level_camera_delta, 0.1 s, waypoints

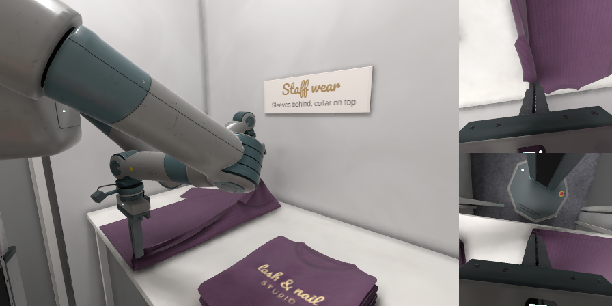R -279 398 632, 0 100 0, -66 0 75, 3. L 102 302 976, 18 97 16, -65 0 76, 3. Base. Camera 454, -1 18 98, 100 4 0

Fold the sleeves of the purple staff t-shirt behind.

R498502502499500499498 L495503505500500501499 B500500500
